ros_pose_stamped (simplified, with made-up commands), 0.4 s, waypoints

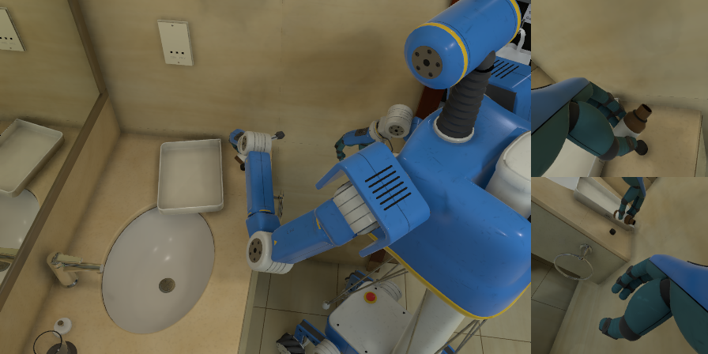R 357 -125 112, 0 0 -100, 92 38 0, 41, tips 15 19 124, 24 75 125, 7 75 125. L 620 85 93, 11 -23 -97, -99 0 -11, 24, tips 15 -26 124, 22 -65 126, 4 -66 125. Base. Camera -215 756 1274, 47 -42 -78, -67 -74 0
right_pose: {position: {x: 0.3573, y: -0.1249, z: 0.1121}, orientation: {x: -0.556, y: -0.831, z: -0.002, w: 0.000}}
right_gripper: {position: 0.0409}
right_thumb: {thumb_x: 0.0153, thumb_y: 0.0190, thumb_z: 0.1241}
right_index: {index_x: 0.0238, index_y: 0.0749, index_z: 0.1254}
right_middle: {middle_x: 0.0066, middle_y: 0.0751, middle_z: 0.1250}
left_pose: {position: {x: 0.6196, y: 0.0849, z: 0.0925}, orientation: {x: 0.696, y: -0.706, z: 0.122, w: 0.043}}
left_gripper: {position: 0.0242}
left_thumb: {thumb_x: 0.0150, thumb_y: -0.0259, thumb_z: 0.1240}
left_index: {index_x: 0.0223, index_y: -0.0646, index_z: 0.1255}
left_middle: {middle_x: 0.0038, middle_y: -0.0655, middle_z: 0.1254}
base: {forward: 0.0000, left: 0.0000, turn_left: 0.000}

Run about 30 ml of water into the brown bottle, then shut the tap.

right_pose: {position: {x: 0.3570, y: -0.1249, z: 0.1121}, orientation: {x: -0.556, y: -0.831, z: -0.002, w: 0.000}}
right_gripper: {position: 0.0412}
right_thumb: {thumb_x: 0.0155, thumb_y: 0.0189, thumb_z: 0.1241}
right_index: {index_x: 0.0237, index_y: 0.0747, index_z: 0.1254}
right_middle: {middle_x: 0.0066, middle_y: 0.0752, middle_z: 0.1244}
left_pose: {position: {x: 0.5876, y: 0.0850, z: 0.0992}, orientation: {x: 0.716, y: -0.621, z: 0.281, w: 0.151}}
left_gripper: {position: 0.0093}
left_thumb: {thumb_x: 0.0180, thumb_y: -0.0529, thumb_z: 0.1149}
left_index: {index_x: 0.0207, index_y: -0.0465, index_z: 0.1193}
left_middle: {middle_x: 0.0041, middle_y: -0.0553, middle_z: 0.1217}
base: {forward: -0.0002, left: -0.0001, turn_left: 0.000}
